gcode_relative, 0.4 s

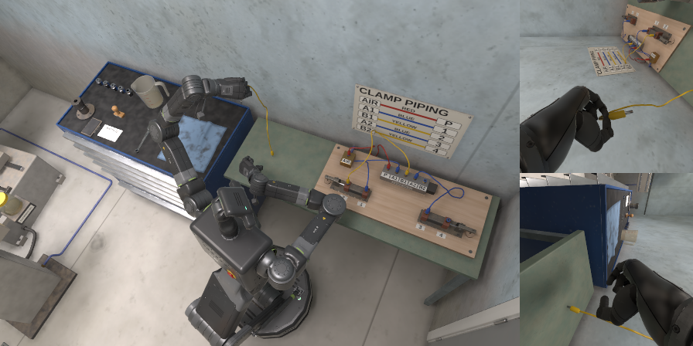R 347 224 116, 74 27 -62, -35 94 0, 12, tips 17 28 106, 18 66 108, 7 43 74, -10 41 66, -22 39 59. L 450 274 505, 72 26 -64, -34 94 0, 0, tips 18 -38 106, 20 -52 108, 7 -45 63, -10 -43 55, -22 -42 51. Base. Camera -91 -534 1594, 25 42 -87, 66 -73 -16

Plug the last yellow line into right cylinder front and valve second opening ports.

T1 G91 G1 X0.0 Y0.0 Z0.0 A0.0 B0.0 C0.0 S12.1
T2 G91 G1 X25.3 Y21.6 Z-7.4
